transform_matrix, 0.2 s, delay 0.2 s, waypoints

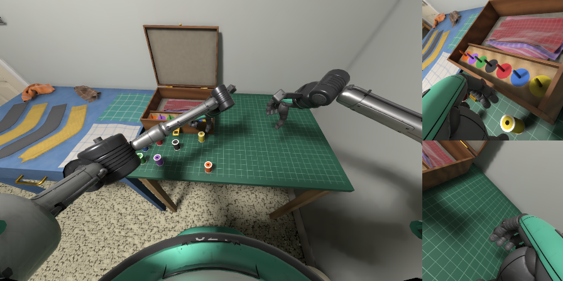R 504 -239 174, 1 0 -100, 99 14 1, 60, tips 15 9 124, 21 84 125, 4 85 126, -13 85 122, -28 87 110. L 537 44 94, -1 0 -100, -54 -84 1, 48, tips 15 -16 124, 24 -78 125, 6 -78 125, -10 -40 66, -21 -39 60. Base. Head 0 48. Camera 109 0 548, 61 0 -79, 0 -100 0
right matrix: -0.136 0.991 0.009 0.504 0.991 0.136 0.001 -0.239 0.000 0.010 -1.000 0.174; gripper: 0.060; thumb: 0.015 0.009 0.124; index: 0.021 0.084 0.125; middle: 0.004 0.085 0.126; ring: -0.013 0.085 0.122; little: -0.028 0.087 0.110
left matrix: 0.840 -0.542 -0.011 0.537 -0.543 -0.840 -0.002 0.044 -0.008 0.008 -1.000 0.094; gripper: 0.048; thumb: 0.015 -0.016 0.124; index: 0.024 -0.078 0.125; middle: 0.006 -0.078 0.125; ring: -0.010 -0.040 0.066; little: -0.021 -0.039 0.060
base: 0.000 0.000 0.000
head: 0.000 0.839

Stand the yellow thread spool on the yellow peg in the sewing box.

right matrix: -0.136 0.991 0.014 0.504 0.991 0.136 0.002 -0.239 0.000 0.014 -1.000 0.174; index: 0.021 0.085 0.125; ring: -0.012 0.085 0.122
left matrix: 0.909 -0.417 -0.011 0.539 -0.417 -0.909 0.005 0.044 -0.012 0.000 -1.000 0.083; thumb: 0.015 -0.015 0.124; middle: 0.006 -0.077 0.125; little: -0.021 -0.039 0.059
head: -0.009 0.839
